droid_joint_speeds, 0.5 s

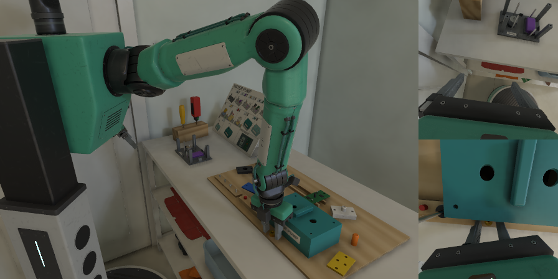R joints 58 123 -135 118 -144 16 -113, 30 -609 23, 11 -8 -99, -59 -81 0, 32. L joints 14 23 -43 124 28 -85 3, 450 34 96, 33 -41 -85, -78 -62 0, 110. Torso joints 704. Base. Camera -644 -571 610, 90 19 -40, 20 -98 -3

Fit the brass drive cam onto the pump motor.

[0.00, -0.01, 0.00, -0.01, 0.00, -0.01, 0.00, 1.00, 0.00, 0.00, 0.00, 0.00, 0.00, 0.00, 0.00, 0.00, 0.000, 0.000, 0.000, 0.000]
